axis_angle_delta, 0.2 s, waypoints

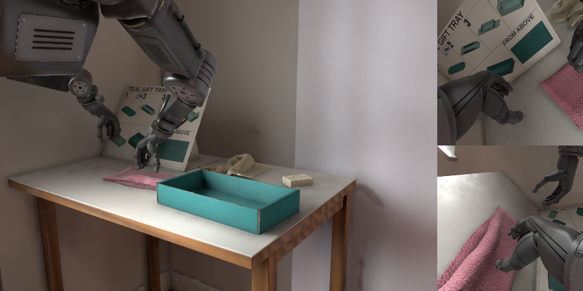R 506 137 785, 0 0 -100, 4 100 0, 55, tips 13 5 104, 18 73 105, 3 73 105, -11 74 102, -23 75 92. L 526 322 851, -9 0 -100, -100 0 9, 44, tips 13 -11 104, 17 -68 105, 3 -68 105, -11 -68 103, -24 -69 91. Base. Camera -332 -656 1082, 82 53 -20, 54 -84 -1

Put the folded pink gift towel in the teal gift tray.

right position: 0.2 0.0 -0.6; thumb: 0.0 0.0 0.0; index: 0.0 0.0 0.0; middle: 0.0 0.0 0.0; ring: 0.0 0.0 0.0; little: 0.0 0.1 0.0
left position: 0.0 0.0 0.0; gripper: 4.5; thumb: 0.0 0.0 0.0; index: 0.0 -0.1 0.0; middle: 0.0 0.0 0.0; ring: 0.0 0.0 0.0; little: 0.0 0.0 0.0
base: 0.0 0.0 0.0
